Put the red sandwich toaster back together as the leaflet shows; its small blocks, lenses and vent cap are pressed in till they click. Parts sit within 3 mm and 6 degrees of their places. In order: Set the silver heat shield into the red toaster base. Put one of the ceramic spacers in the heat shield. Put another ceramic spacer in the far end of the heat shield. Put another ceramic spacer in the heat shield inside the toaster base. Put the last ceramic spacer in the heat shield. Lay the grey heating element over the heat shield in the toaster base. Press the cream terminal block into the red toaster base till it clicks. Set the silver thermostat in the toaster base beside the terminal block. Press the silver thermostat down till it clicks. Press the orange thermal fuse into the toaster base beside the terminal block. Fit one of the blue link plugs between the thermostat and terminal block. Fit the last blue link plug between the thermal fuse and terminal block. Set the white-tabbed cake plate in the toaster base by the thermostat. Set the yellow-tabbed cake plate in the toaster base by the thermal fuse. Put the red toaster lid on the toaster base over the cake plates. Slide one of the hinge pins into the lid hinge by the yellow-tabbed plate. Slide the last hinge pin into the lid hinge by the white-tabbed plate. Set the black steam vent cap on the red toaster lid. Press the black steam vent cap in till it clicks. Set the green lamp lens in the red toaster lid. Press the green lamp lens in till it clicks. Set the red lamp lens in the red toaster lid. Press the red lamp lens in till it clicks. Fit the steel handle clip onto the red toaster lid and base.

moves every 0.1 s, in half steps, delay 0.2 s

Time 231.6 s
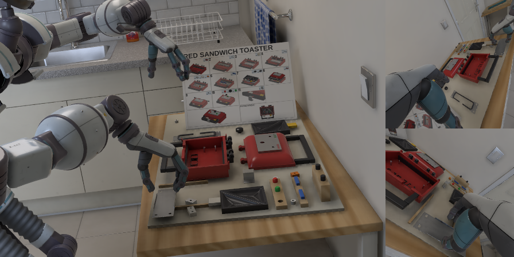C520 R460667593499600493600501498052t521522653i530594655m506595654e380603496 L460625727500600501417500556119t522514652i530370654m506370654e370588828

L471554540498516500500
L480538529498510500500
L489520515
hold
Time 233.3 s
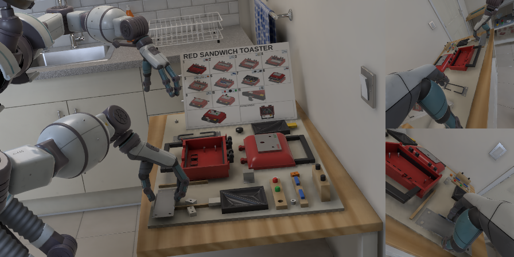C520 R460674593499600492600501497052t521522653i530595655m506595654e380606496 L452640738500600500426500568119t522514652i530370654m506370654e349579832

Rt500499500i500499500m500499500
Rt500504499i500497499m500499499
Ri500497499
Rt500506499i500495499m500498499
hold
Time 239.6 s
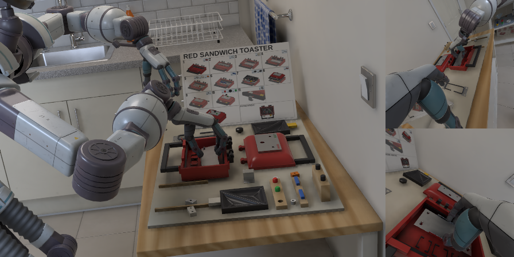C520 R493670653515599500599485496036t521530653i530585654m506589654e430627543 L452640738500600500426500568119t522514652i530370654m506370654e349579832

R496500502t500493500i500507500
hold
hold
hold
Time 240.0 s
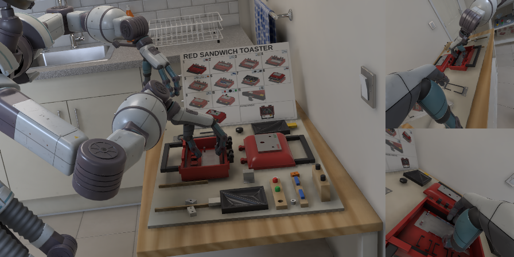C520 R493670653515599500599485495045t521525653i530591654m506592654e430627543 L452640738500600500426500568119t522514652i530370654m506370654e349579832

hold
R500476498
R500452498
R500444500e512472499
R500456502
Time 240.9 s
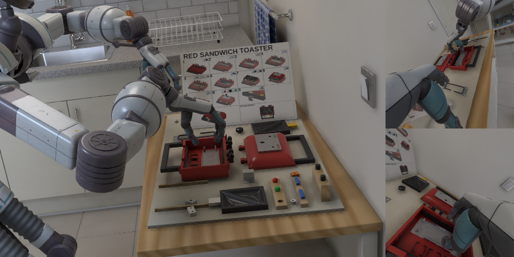C520 R493659653515599500599485495048t521524653i530593654m506592654e432622543 L452640738500600500426500568119t522514652i530370654m506370654e349579832

Rt500499501i500501501m500499500
Rt500491502i498511502m500489496
Rt500478502i495523502m501473476
Rt500469499i493527499m502465453
Rt501472497i494525496m502475447
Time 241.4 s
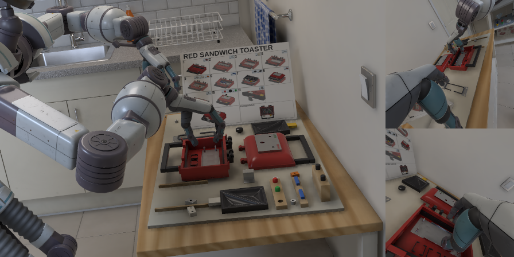C520 R493659653515599500599485495053t521518654i529600656m506585652e432622543 L452640738500600500426500568119t522514652i530370654m506370654e349579832

Rt500483497m502490466
Rm501498488
Rm500500496
hold
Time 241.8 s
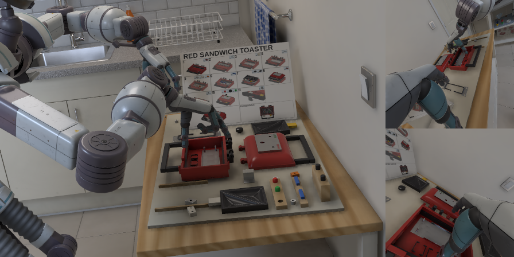C520 R493659653515599500599485495083t521487652i522629653m509554596e432622543 L452640738500600500426500568119t522514652i530370654m506370654e349579832

hold
Rm500500499
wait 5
R502488500t500501500i499492502
R502478498t500504501i499488502
R511480491500502500500t501507501i500487501
R519490483500504500500t500510501i500489500
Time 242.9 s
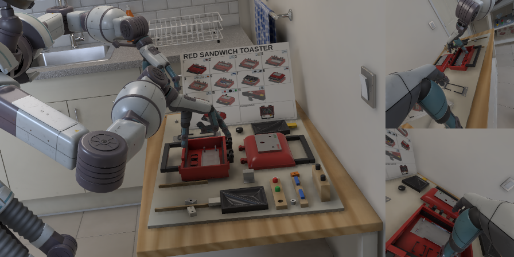C520 R493659653515599500599485495084t521487652i522628653m508554593e432621543 L452640738500600500426500568119t522514652i530370654m506370654e349579832

R528502476500506502500t500511501i500490500
R534510468500506502500t500511500i500490500e495492488
R541516465500508500500t500511500i500489494e493494485
R545516461500508500500t500511500i502489488e491498485
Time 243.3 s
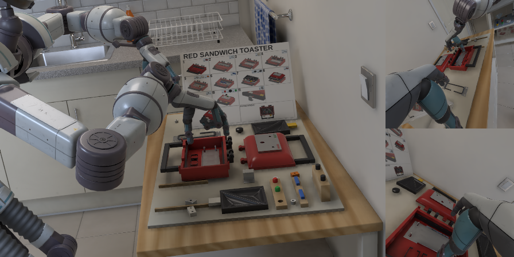C520 R496656650514599499599486493065t521497653i521611654m508554593e432620542 L452640738500600500426500568119t522514652i530370654m506370654e349579832

R545518459500508500500t500509498i503490484e491500487
R547516459500508500500t501510491i503491487e493498489
R545516461500510500500t502511484i502491492e494500494
R545516461500510500500t502510482i501491497e494500494
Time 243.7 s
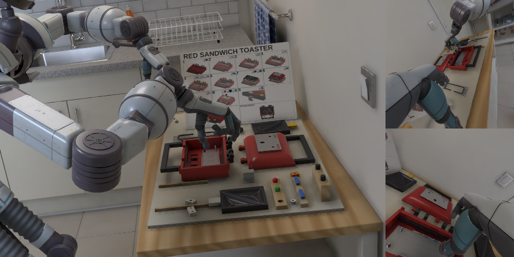C520 R506660641513599498598487487043t521511653i523595643m508554593e431619539 L452640738500600500426500568119t522514652i530370654m506370654e349579832

R545518461500508500500t501508488e494500494
R547516459500508500500t500508495i500495500
R545516459500510500500t500509498i501495500
R545518459500510500500t500508499
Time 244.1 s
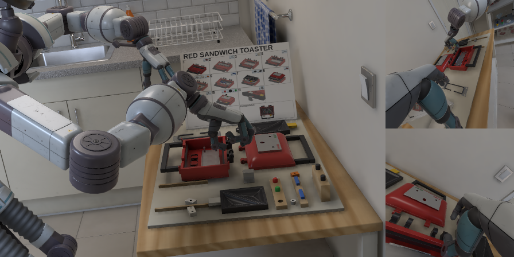C520 R515663633512599497597487481024t524524635i525585635m508554593e430619537 L452640738500600500426500568119t522514652i530370654m506370654e349579832

R545518461500508500500t500503500
R545518461500508502500t500501500e502496500
R545516461500508500500t501502500i500499500e504494502
R545516461500508500500t501503500
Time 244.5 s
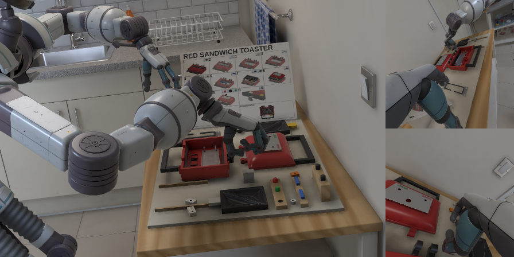C520 R525667624511599497596488474013t524533633i526580635m508554593e429620537 L452640738500600500426500568119t522514652i530370654m506370654e349579832

R543516461500508500500t501500500
R541516465500508500500t500503499i500496499m500500498
R536516471500508500500t500502500i499500500m500500499
R528518478500506500500t500503499i500498499
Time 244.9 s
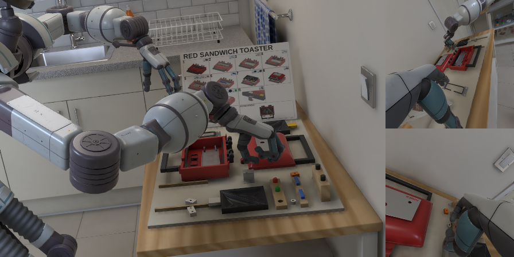C520 R535671615510599496594489468011t525535633i526579635m508554593e430619538 L452640738500600500426500568119t522514652i530370654m506370654e349579832

R517518485t500501501i500502501m500500501
R509518493
R502512498
hold
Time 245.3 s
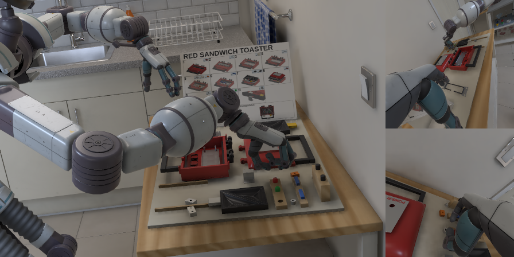C520 R541674610509600496593490464008t525537633i526578635m508554592e430621539 L452640738500600500426500568119t522514652i530370654m506370654e349579832

hold
hold
hold
R500510500e502498500
R500518498500502498500
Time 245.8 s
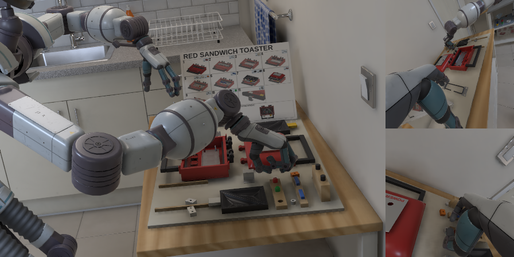C520 R541676610510599496593490464009t525537634i526579636m508554593e430621540 L452640738500600500426500568119t522514652i530370654m506370654e349579832

R500524498
R500522500
R500512500
R500504500
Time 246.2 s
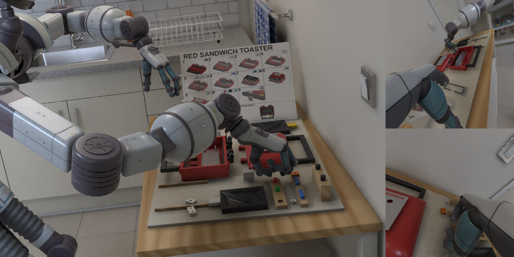C520 R541679610510599496592489464009t525537634i526579636m508554593e430622540 L452640738500600500426500568119t522514652i530370654m506370654e349579832

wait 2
Rt499502500i500498500
Rt499505500i500495500
Ri500495500
Rt500504500i500495500
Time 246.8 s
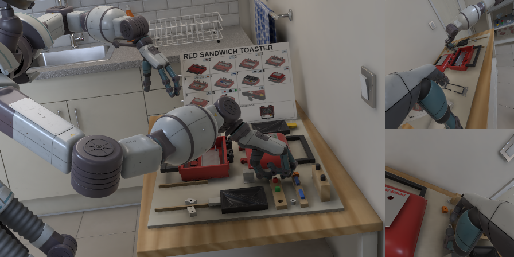C520 R541681610510599496592489464008t525538634i526579636m508554593e430623540 L452640738500600500426500568119t522514652i530370654m506370654e349579832

Ri501494500
Rt500503500i501494500
Rt500503500i501494500
Rt500500499i500499499
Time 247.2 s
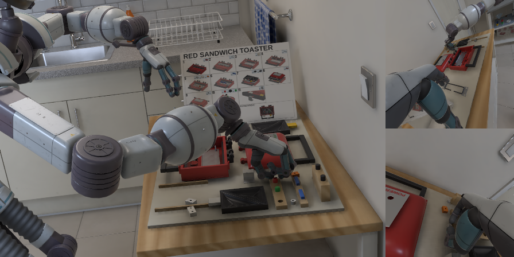C520 R541681610510599496592489464000t524543634i527572636m508554593e430623540 L452640738500600500426500568119t522514652i530370654m506370654e349579832

Rt501502498i501497498m500500498
Rm500499496
Rt501504498i501496498
R500498500t500504499m500500496
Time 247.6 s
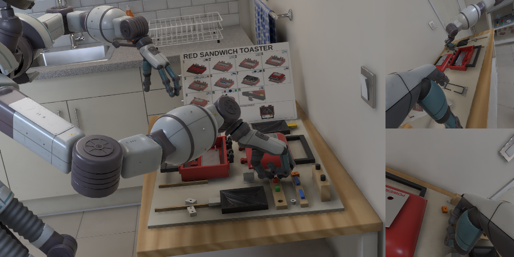C520 R541681610510599496592489464000t524543633i527570636m508554592e430623540 L452640738500600500426500568119t522514652i530370654m506370654e349579832

R500496500m500500496
Rt500503499m500500496
R500494500
R500488500m500501498
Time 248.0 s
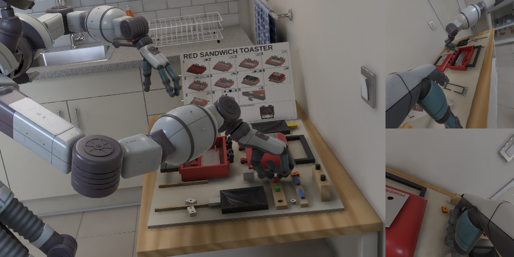C520 R541680610510599496592489464000t524543634i528570636m508554587e430623540 L452640738500600500426500568119t522514652i530370654m506370654e349579832

R500482500
R500474500
R498464500e504480494
R486450503e503474488
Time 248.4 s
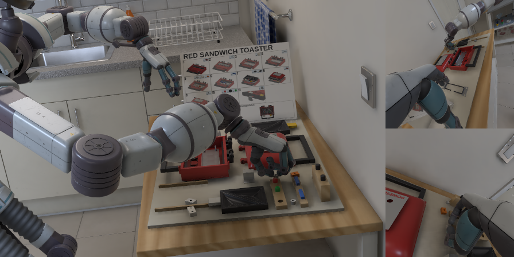C520 R541678610510599496592489464000t524543634i528570636m508554584e430622540 L452640738500600500426500568119t522514652i530370654m506370654e349579832

R465444507500496500500
R441460514500484502500
R421478516500472502500
R406494521500468500500e454492444
